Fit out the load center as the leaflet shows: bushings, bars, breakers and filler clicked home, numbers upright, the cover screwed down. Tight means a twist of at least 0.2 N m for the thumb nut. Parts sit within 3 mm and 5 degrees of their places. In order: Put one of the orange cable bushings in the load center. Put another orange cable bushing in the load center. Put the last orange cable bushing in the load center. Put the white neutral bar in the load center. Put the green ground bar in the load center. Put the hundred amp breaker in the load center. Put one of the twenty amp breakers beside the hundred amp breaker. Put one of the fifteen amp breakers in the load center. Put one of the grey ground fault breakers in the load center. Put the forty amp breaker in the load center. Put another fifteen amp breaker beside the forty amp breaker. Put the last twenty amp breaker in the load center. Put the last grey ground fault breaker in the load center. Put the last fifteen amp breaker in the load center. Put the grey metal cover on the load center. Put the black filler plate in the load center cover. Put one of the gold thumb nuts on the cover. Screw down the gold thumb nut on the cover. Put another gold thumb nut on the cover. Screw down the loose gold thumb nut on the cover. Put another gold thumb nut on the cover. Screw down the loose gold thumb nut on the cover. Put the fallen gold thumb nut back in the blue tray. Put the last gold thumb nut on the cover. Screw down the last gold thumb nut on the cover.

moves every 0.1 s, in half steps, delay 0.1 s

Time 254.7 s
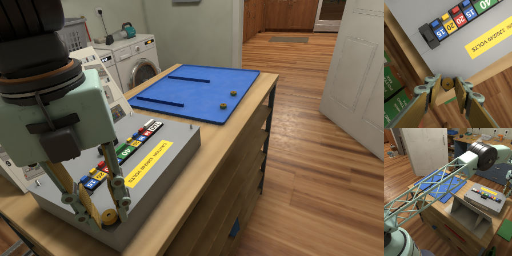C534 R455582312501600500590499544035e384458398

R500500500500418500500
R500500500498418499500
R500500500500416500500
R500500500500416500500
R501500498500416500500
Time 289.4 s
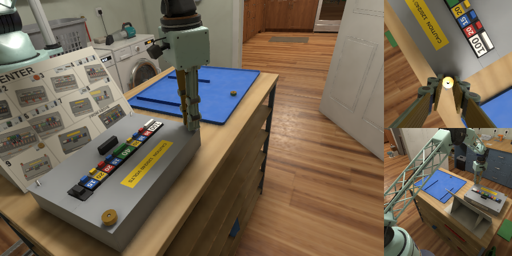C534 R493580384500600500468500595024e408436439

R500504500500582500500
R500504500500582500500
R500504500501580498500
R500504500500580500500
R500504500500582500500
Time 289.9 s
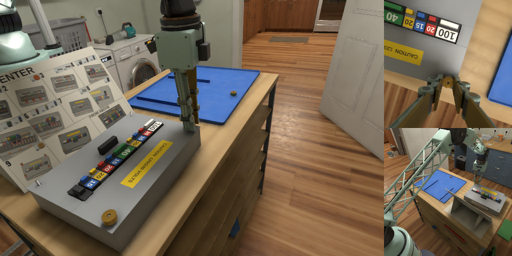C534 R493580384500600500538500593024e407436439

R500504500500580500500
R500504500500580500500
R500504500500580500500
R500504500501582498500
R500504500500580500500
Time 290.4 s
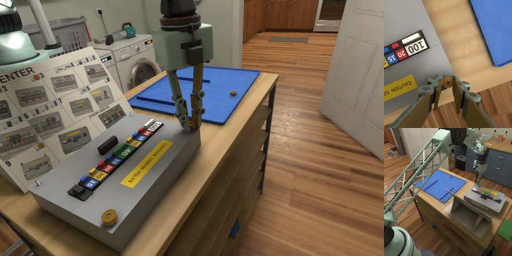C534 R493580384500600500589500545024e408436439

R500504500500580500500
R499504502500580500500
R499504502501582498500
R501504503501582498500
R501504503500580500500
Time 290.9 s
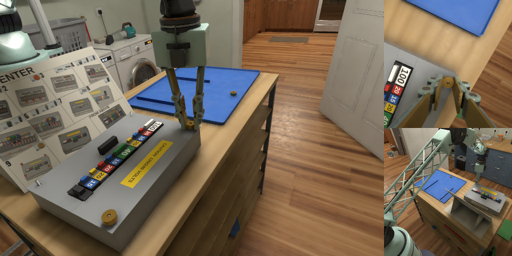C534 R492580384500600500597500475024e407435439

R501504503500580500500
R502504501501580498500
R502504501501580498500
R502504501501580498500
R501504503501582498500
